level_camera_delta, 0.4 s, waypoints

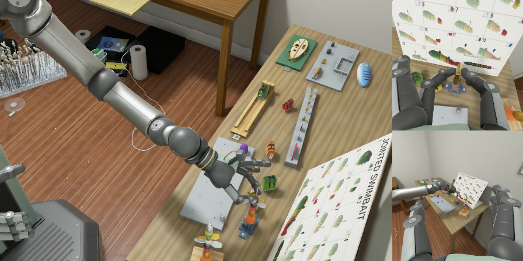R -310 661 416, 93 7 36, 37 -15 -92, 126, tips 0 -75 145, 23 74 147, 0 74 147, -23 74 147. L 176 911 590, 79 54 -29, -34 0 -94, 8, tips 0 15 145, 23 -92 138, 0 -11 147, -23 -92 137. Base. Camera 1075, 2 75 66, 100 -3 0

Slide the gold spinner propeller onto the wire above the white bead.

R500500500 L500500500500500500502t500501500i500500500m500499500r500500500 B500500500
